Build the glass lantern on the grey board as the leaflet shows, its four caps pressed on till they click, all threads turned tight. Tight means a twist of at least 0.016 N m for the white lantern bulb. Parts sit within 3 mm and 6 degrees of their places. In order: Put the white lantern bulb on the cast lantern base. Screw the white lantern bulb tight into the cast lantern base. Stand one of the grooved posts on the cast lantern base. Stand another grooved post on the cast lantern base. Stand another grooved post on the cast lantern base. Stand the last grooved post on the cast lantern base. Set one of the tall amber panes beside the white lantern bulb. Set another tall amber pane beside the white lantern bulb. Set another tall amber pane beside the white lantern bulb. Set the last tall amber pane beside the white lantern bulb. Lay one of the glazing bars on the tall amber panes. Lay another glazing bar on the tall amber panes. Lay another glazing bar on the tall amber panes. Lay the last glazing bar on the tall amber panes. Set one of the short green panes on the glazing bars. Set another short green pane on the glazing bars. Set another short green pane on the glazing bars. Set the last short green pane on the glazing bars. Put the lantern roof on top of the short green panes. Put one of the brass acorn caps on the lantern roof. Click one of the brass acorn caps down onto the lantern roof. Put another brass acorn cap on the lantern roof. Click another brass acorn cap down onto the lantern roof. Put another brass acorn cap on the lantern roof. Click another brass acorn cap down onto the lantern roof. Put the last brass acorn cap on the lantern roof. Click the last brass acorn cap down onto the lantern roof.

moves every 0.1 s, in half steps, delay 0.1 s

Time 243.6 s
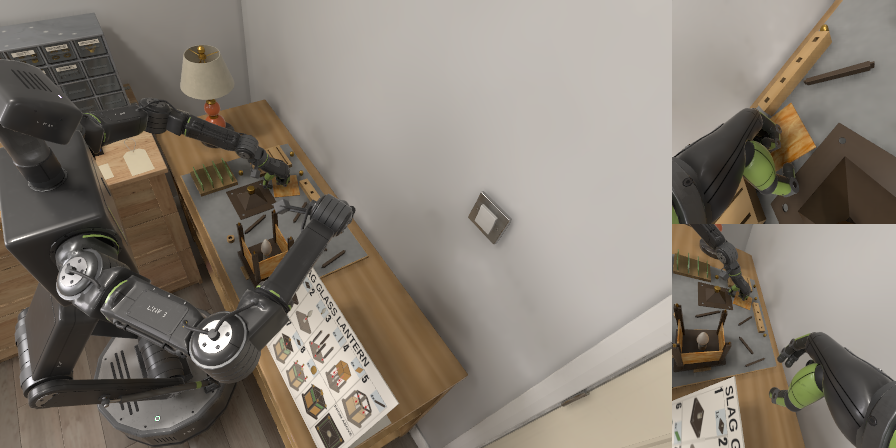C552 R508696399500600501518499598041t515519624i524575626m506575625r490541566l478539559e467658311 L468780510498600499402498481011t516483607i521458564m506456574r490460567l479461560e373706510

L501498501501500493500
L503498500501500493500
L503498500
L503498500501500496500
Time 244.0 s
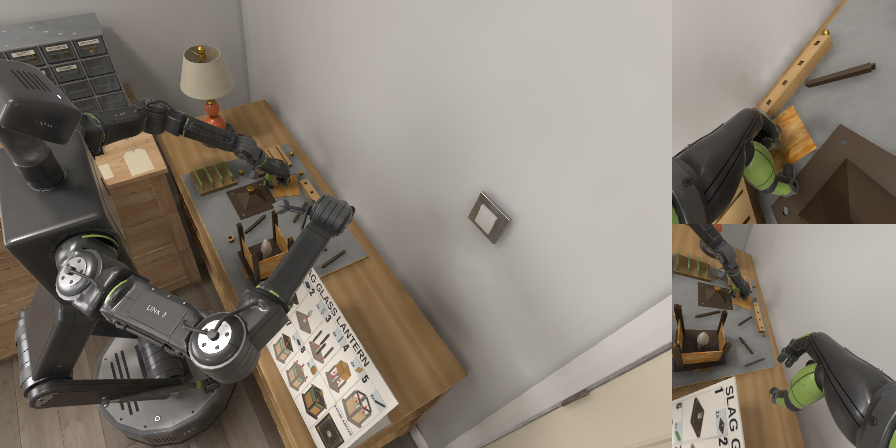C552 R508696399500600501518499598041t515519624i524575626m506575625r490541566l478539559e467658311 L469780510503600500402503481011t516483607i521458564m506456574r490460567l479461560e371707510

L504498501501500496500
L503498500
hold
L501500499
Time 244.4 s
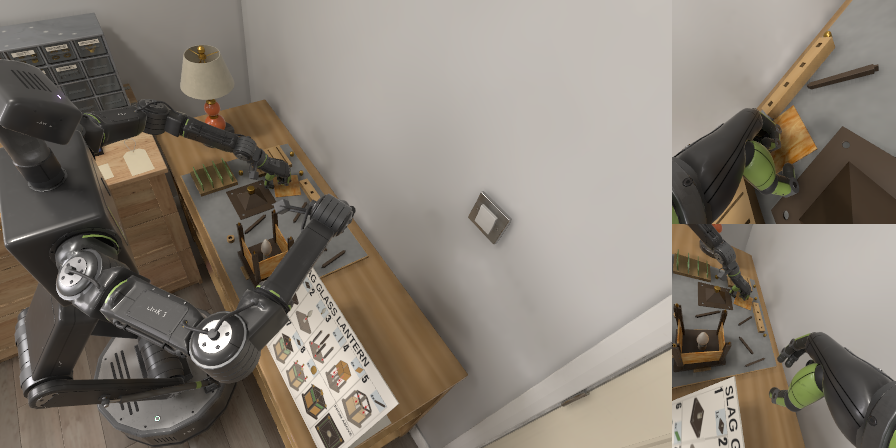C552 R508696399500600501518499598041t515519624i524575626m506575625r490541566l478539559e467658311 L470780510505600501402505481011t516484607i521458564m506456574r490460567l479461560e371707510

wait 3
L501498501
L501494501
L501492501
L501490499
